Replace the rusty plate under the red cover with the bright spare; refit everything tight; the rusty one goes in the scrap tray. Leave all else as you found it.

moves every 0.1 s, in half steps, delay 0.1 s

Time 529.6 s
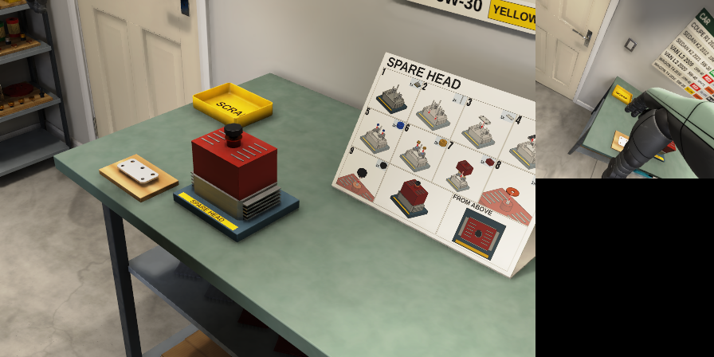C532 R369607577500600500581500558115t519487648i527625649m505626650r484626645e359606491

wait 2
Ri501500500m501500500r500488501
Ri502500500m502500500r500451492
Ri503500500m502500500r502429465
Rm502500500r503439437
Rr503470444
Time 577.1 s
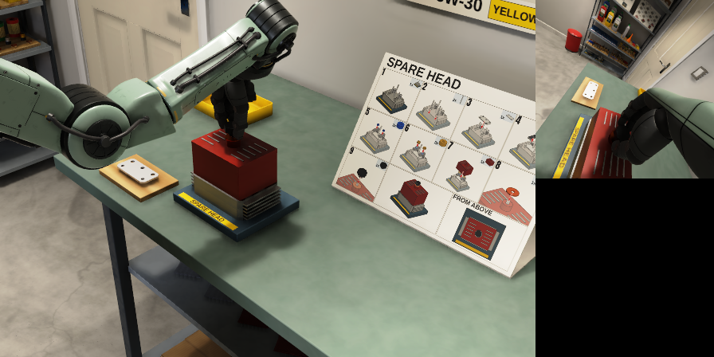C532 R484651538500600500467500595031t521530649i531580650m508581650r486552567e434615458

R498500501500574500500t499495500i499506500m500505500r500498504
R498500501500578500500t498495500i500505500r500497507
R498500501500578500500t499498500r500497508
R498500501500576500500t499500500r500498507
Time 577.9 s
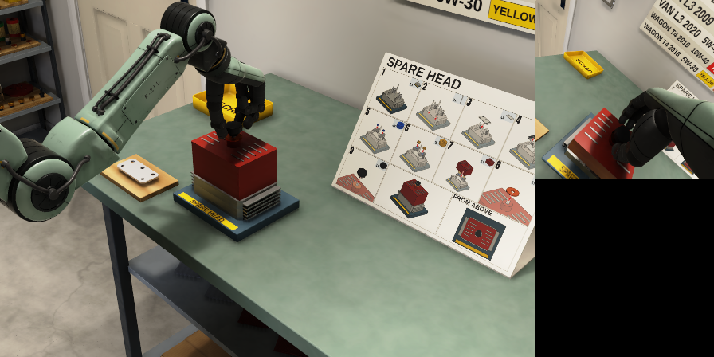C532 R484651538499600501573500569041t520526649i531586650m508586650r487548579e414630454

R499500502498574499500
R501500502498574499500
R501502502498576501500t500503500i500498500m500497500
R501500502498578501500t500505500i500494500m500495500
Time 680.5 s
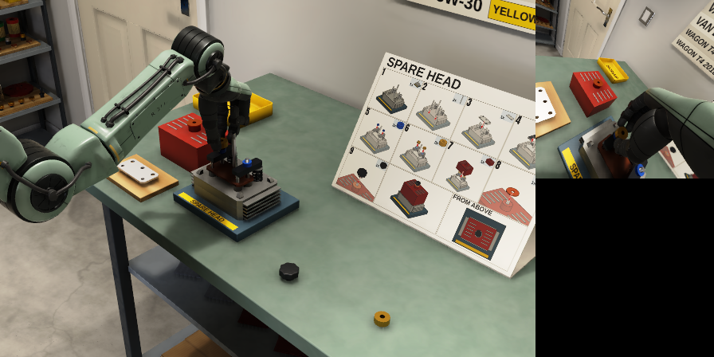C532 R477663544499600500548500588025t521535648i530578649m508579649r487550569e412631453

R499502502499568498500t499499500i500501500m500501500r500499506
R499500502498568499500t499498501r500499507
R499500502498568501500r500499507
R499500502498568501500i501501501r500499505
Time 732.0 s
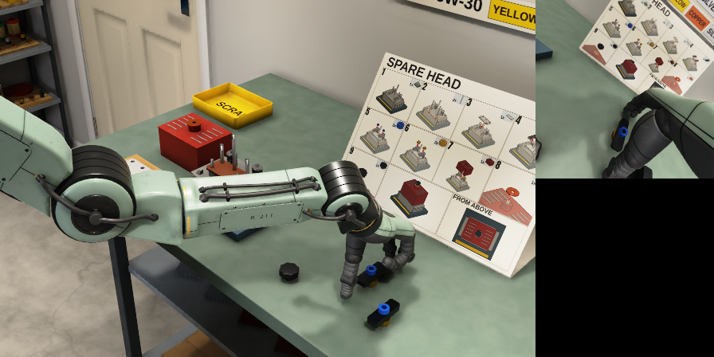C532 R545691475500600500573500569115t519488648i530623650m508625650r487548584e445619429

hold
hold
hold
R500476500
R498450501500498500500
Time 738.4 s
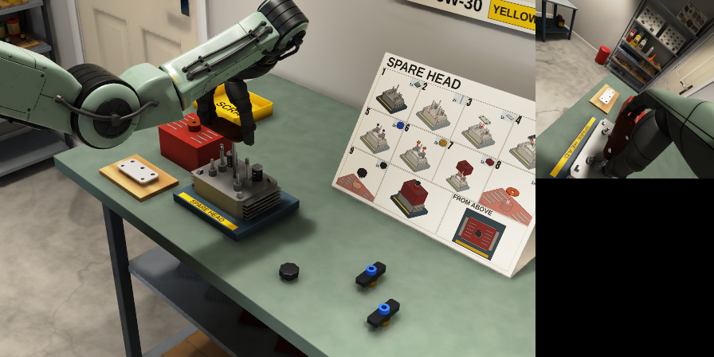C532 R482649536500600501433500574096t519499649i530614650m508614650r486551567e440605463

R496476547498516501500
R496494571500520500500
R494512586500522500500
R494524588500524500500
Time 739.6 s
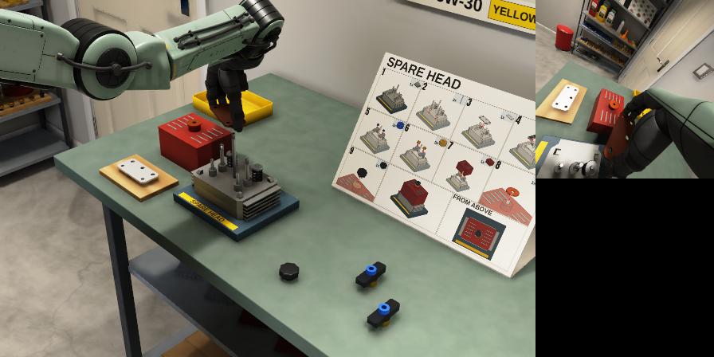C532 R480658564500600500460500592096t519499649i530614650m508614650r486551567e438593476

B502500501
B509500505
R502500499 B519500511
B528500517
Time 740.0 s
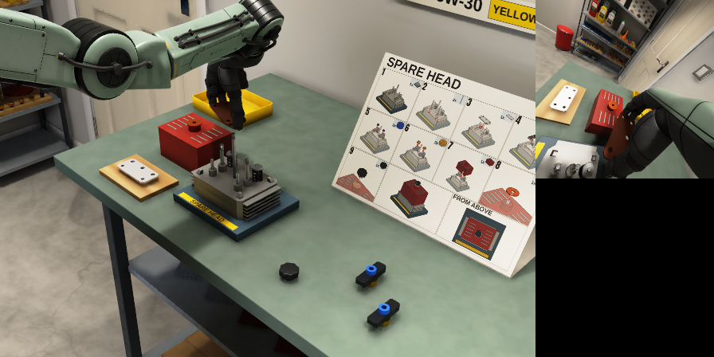C532 R480657567500600501458500591096t519499649i530614650m508614650r486551567e440594479

B537501523
R501502504 B544501528
B550501530
B554502532
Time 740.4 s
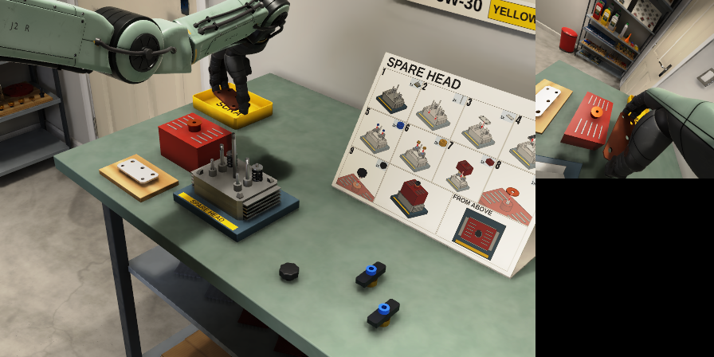C532 R481657589500600500451500587096t519499649i530614650m508614650r486551567e448594497

R501500502 B557502534
B559502533
B558502533
B556502533
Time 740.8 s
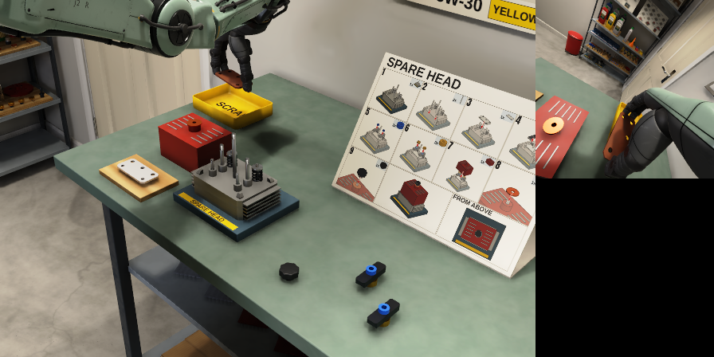C532 R481658617500600500442500582096t519499649i530614650m508614650r486551567e457593522

B551502530
B546501526
B539501521
B530501518
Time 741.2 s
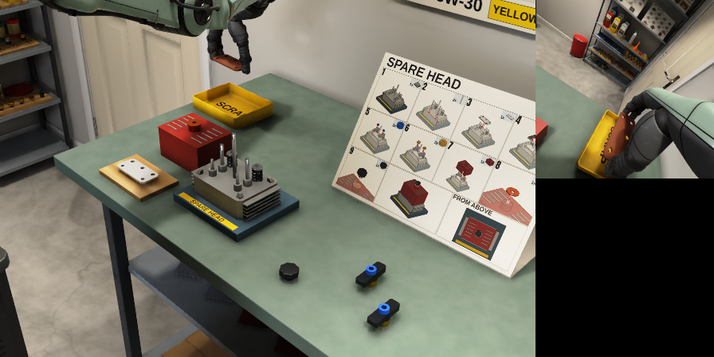C532 R478658639500600500436500576096t519499649i530614650m508614650r486551567e463593543

R501496496 B521500513
B512500506
hold
hold
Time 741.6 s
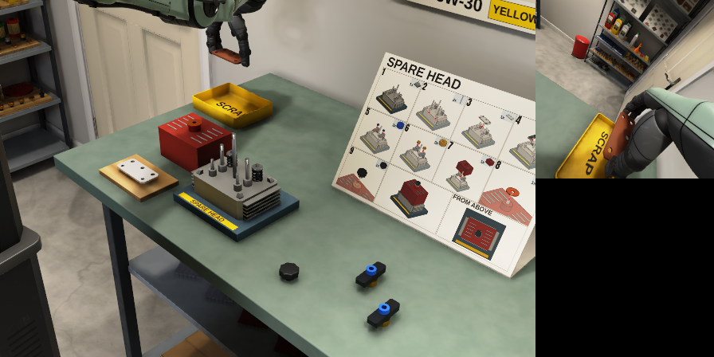C532 R477658646500600500434500575096t519499649i530614650m508614650r486551567e465593549

hold
hold
hold
hold
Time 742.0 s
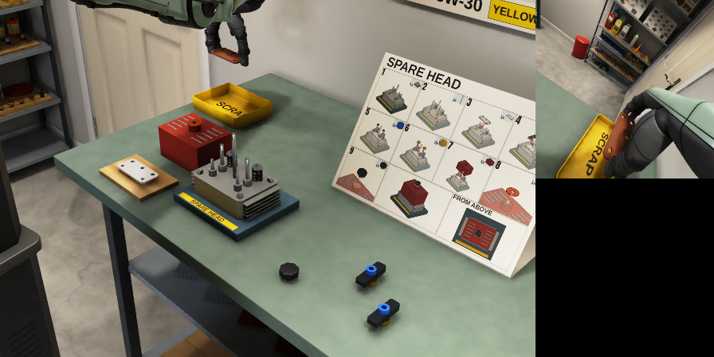C532 R477658645500600500434500575096t519499649i530614650m508614650r486551567e464594549

hold
hold
R499508498501500498500
R498520499505500495500
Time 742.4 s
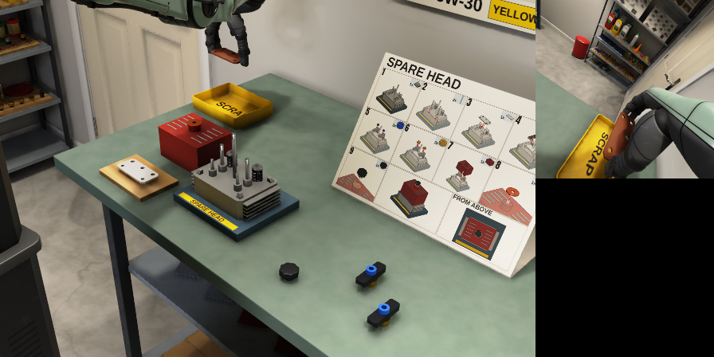C532 R477658645501600501434500575096t519499649i530614650m508614650r486551567e464594548

R496530499506500492500
R498536499510500489500
R497550497513500486500
R495562495514500484500
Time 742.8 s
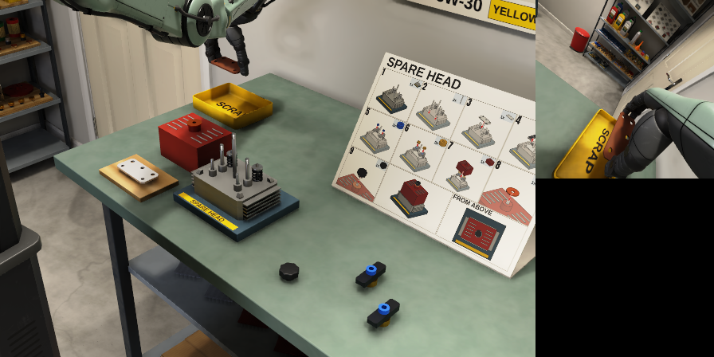C532 R477667645508599507434500575096t520499649i530614650m508614650r486551567e460604543

R493562496514500484500
R495554497513498486500
R497540497512500489500t499527500m501487499r500501500
R498528499508500492500
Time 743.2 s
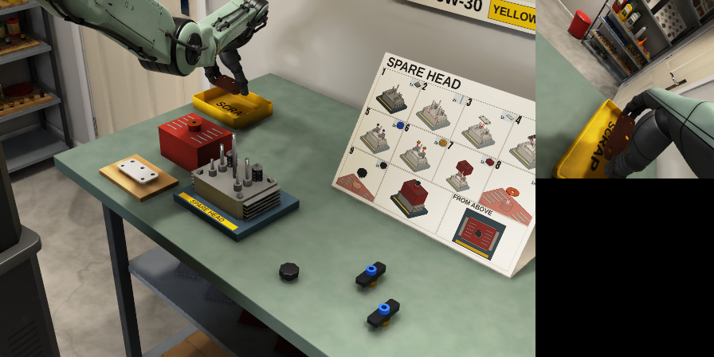C532 R476679645519597517433500575096t519499649i530614650m508614650r486551567e456614537

hold
R500502500
hold
Rt502527500
R499502498
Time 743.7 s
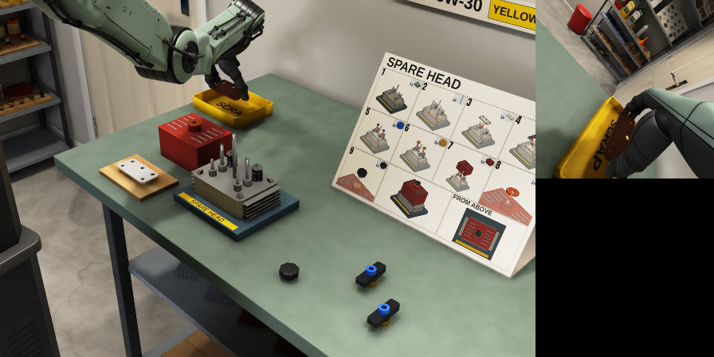C532 R476681645520596518433500574096t518499649i531614650m509614650r486552567e455615537

R499520498
R499540498
R500544500
R502538499
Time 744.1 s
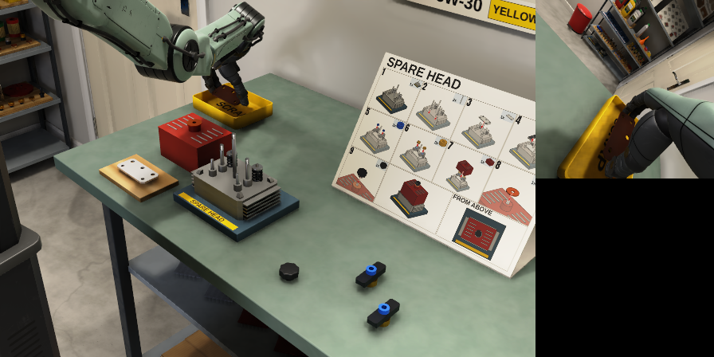C532 R476687645520596518433500574096t519499649i531614650m509614650r486552567e456613538

R499526498
R499514498t501519501i499490501m499490500
R500506500t500506501i500497501m500497500
Rt500499500i500501500m500501500
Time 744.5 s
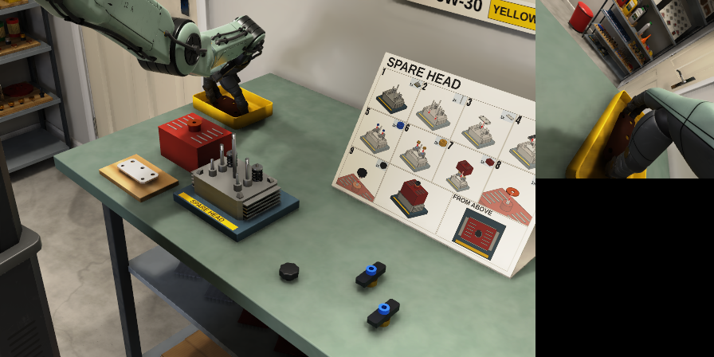C532 R476692645520596518433500574096t519499649i530614650m508614650r486552567e456612539

hold
Ri500501500m500501500
R499500498t500500501i500501500m500501500
Rt500497500i500503500m500503500r500499502
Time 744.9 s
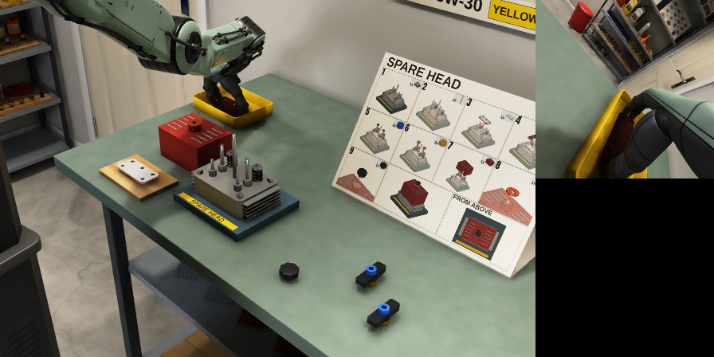C532 R476692645520596518433500574099t519497649i531616650m509616650r486552567e456612539

Rt500495500i500504500m500504500r500498506
hold
Rr500499507
Rr500499506
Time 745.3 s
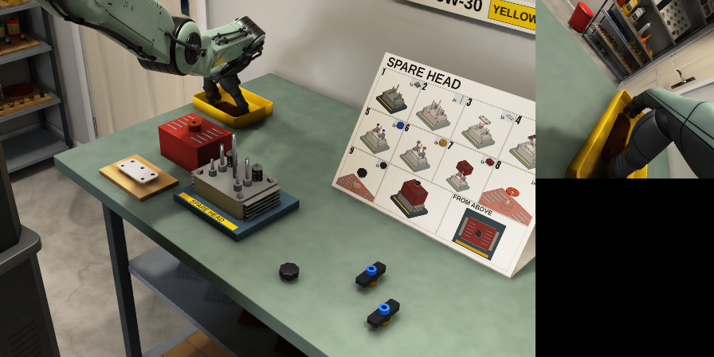C532 R476692645520596518433500574108t519492649i531620650m509619650r486550573e456612539

Rr500499506
hold
hold
R500484500
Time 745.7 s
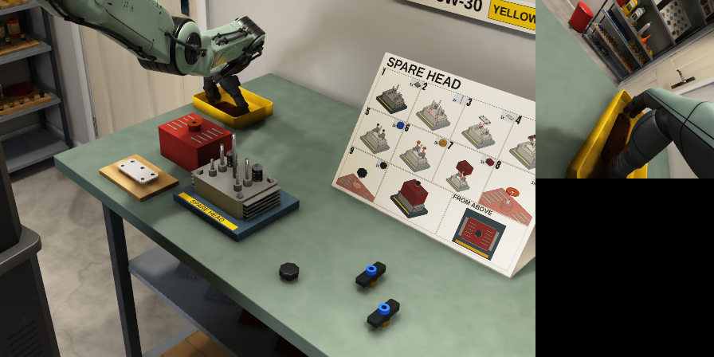C532 R476692645520596518433500574109t519492649i531620650m509620650r486549579e456612539

R500468500
R500460500
R499458498
R499456496497500503500
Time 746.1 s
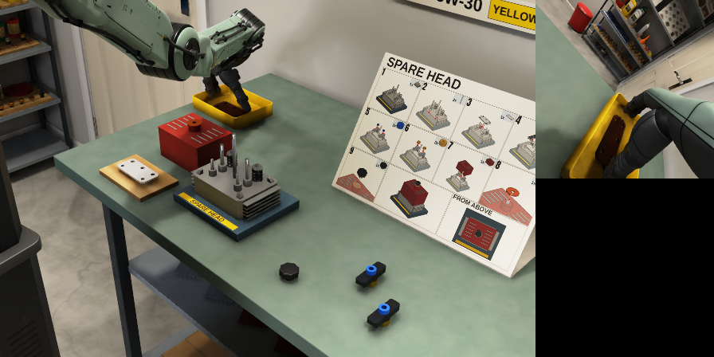C532 R476685645520596519433500574109t519492649i531620650m509620650r486549580e455615536

R499452490494500508500
R499440480490500511500
R496432468487498514500
R494428462486498516500
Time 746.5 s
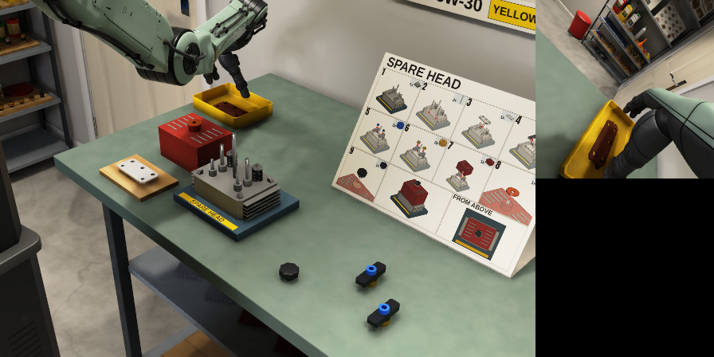C532 R475673641515598514433500574109t519492649i531620650m509620650r486549580e456616535

R494430460486500516500
R494440462485500514500
R493454467487498512500
R495476474490498509500
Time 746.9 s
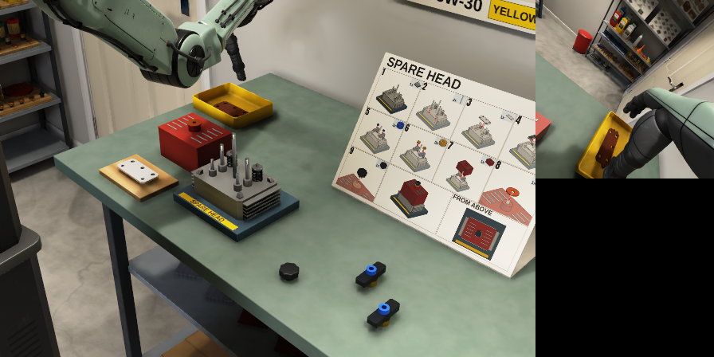C532 R474659632504600504433500574109t519492649i531620650m509620650r486549580e459615534

R497494482493500506500
R497502490
hold
hold
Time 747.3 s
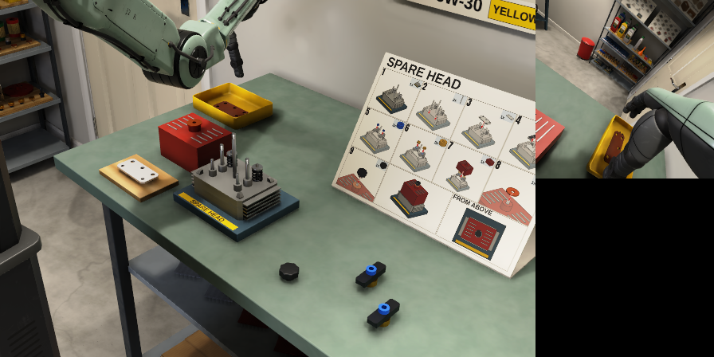C532 R473657628501600501432500574109t519492649i531620650m509620650r486549580e459616534

hold
B498500500
B490500500
B480500500
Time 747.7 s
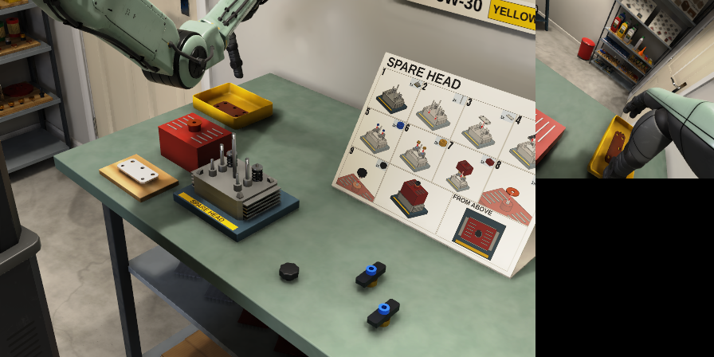C532 R472658628500600500432500574109t519492649i531620650m509620650r486549580e458616532

R497496495500500500500 B470500499
B461500499
B454500499
B449500500
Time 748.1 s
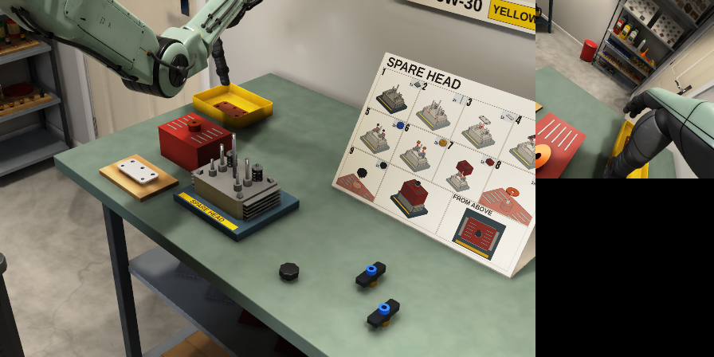C532 R462658614500600500432500574109t519492649i531620650m509620650r486549580e448616519

B444500500
B443500500
B443500500
B445500500
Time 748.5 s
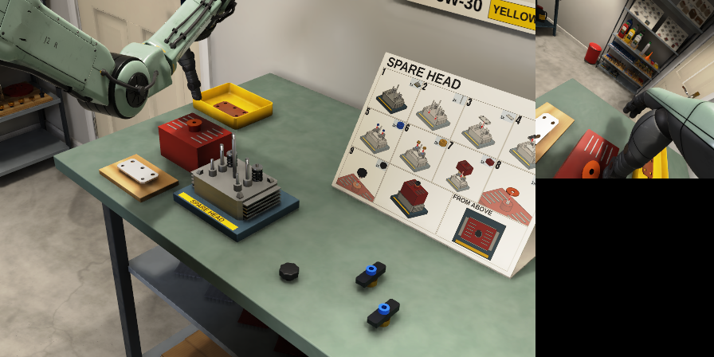C532 R447657593500600500432500574109t519492649i531620650m509620650r486549580e433616499

B449500499
B456500499
B463500500
B472500500
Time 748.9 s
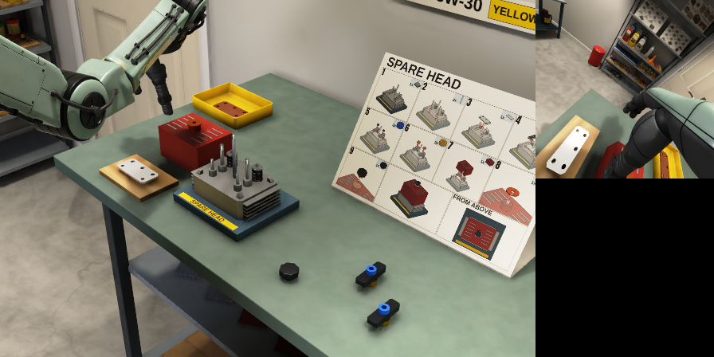C532 R435657577501600500432500574109t519492649i531620650m509620650r486549580e421616483

B482500500
hold
hold
hold
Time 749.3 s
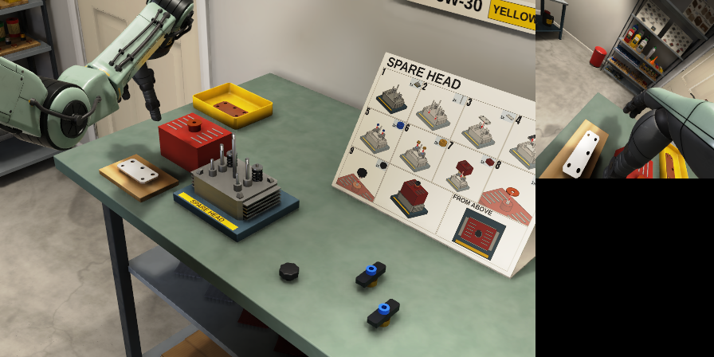C532 R432657573501600500432500574109t519492649i531620650m509620650r486549580e418616479

hold
hold
hold
hold
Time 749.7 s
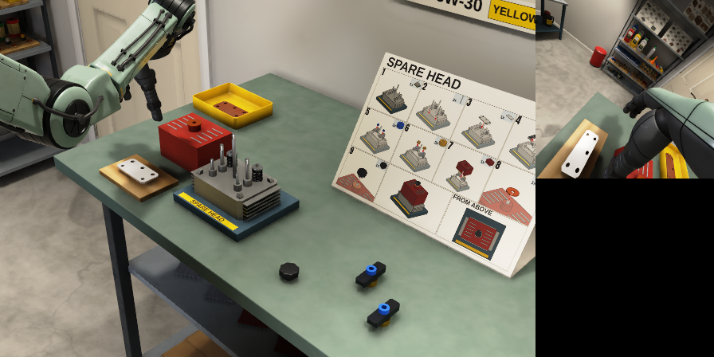C532 R432657574500600500432500574109t519492649i531620650m509620650r486549580e419616479

hold
R498522492t501499500i500502500m500502500
R495542481t501496499i500505499m500505500
R492562471t500495499i500505499m500506500
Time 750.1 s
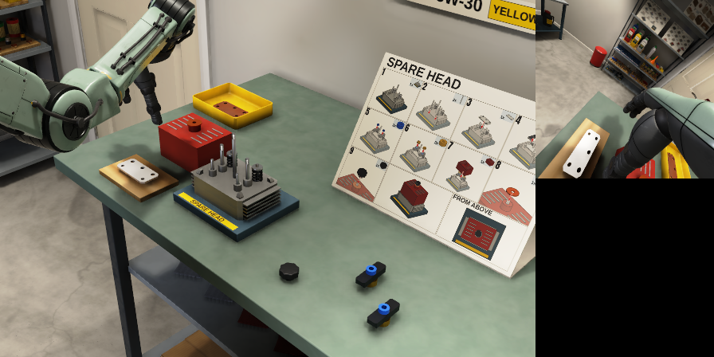C532 R432662572500600500432500574112t520491649i531622650m509622650r486549580e418618477

R491572467500498500500t500496499
R491578467
R495572474
R495556483
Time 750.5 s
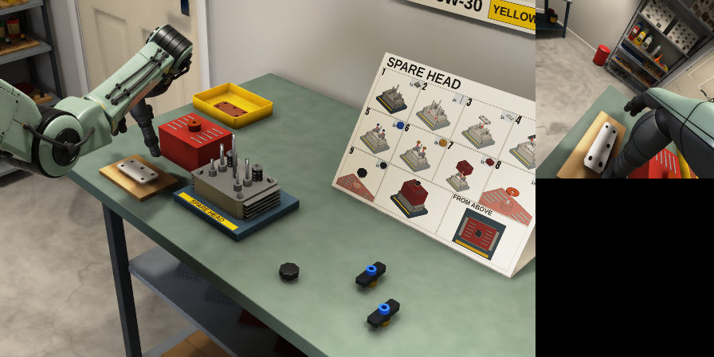C532 R430679565500600500432500573115t519487647i531626649m509626650r486549580e415625471

R497538488
R498522494
R499506498
hold
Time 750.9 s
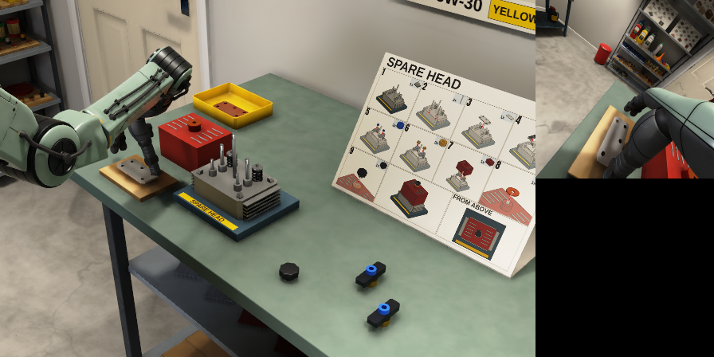C532 R430684564500600500432500573115t519487647i531626649m509626650r486549580e414626469

hold
R500512500
R499526498501498502500
R499528498
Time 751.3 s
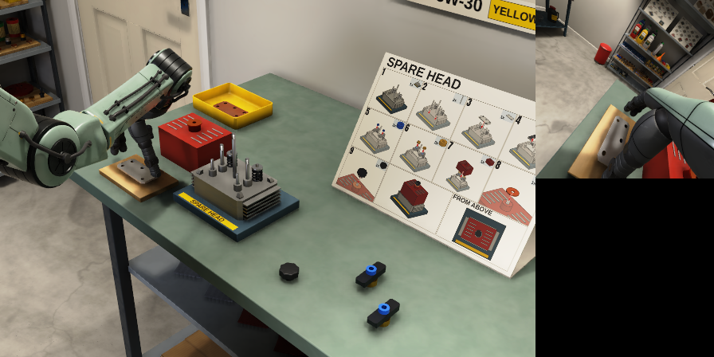C532 R430687563500600500431500573115t519487647i531626649m509626650r486549580e415626469

R500524500500500500500
R500518500
R500512500
hold
